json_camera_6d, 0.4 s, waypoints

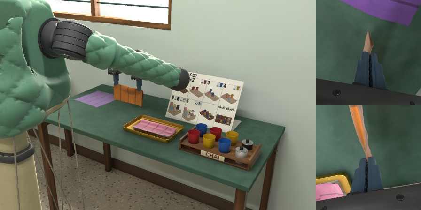R -118 -103 2054, 0 92 38, 52 -33 79, 2. L -274 -144 2142, -1 92 39, 52 -33 79, 2. Base. Camera 1626, 1 -92 -39
{"right": {"position": [-0.118, -0.103, 2.054], "rotation": [-0.853, -0.203, 0.480, 0.522, -0.327, 0.788], "gripper": 0.002}, "left": {"position": [-0.274, -0.144, 2.142], "rotation": [-0.855, -0.208, 0.476, 0.519, -0.328, 0.789], "gripper": 0.002}, "base": [0.000, 0.000, 0.000]}

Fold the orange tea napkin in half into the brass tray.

{"right": {"position": [-0.112, -0.100, 2.034], "rotation": [-0.853, -0.207, 0.479, 0.522, -0.327, 0.788], "gripper": 0.004}, "left": {"position": [-0.269, -0.139, 2.122], "rotation": [-0.855, -0.207, 0.476, 0.519, -0.328, 0.789], "gripper": 0.004}, "base": [0.000, 0.000, 0.000]}
